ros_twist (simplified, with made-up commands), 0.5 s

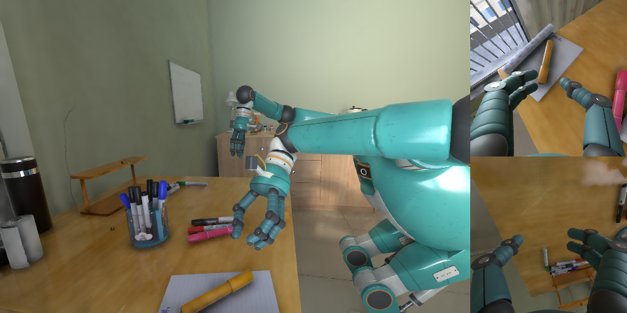R 612 37 134, 12 21 -97, 2 98 21, 68, tips 0 -49 145, 12 36 137, -12 36 137. L 508 482 75, 35 63 -69, 78 -61 -16, 34, tips 0 27 145, 12 -25 146, -12 -25 146. Camera 444 833 303, 22 -95 -21, -98 -21 -5

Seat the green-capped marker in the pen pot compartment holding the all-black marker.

right_twist: {linear: {x: 0.198, y: 0.002, z: -0.099}, angular: {x: -0.10, y: -0.38, z: 0.00}}
right_gripper: {position: 0.035}
right_thumb: {thumb_x: 0.000, thumb_y: 0.034, thumb_z: -0.031}
right_index: {index_x: 0.000, index_y: -0.017, index_z: -0.002}
right_middle: {middle_x: 0.000, middle_y: -0.017, middle_z: -0.002}
left_twist: {linear: {x: 0.071, y: -0.146, z: 0.121}, angular: {x: -1.01, y: -0.68, z: 0.93}}
left_gripper: {position: 0.035}
left_thumb: {thumb_x: 0.000, thumb_y: 0.000, thumb_z: 0.000}
left_index: {index_x: 0.000, index_y: 0.000, index_z: 0.000}
left_middle: {middle_x: 0.000, middle_y: 0.000, middle_z: 0.000}
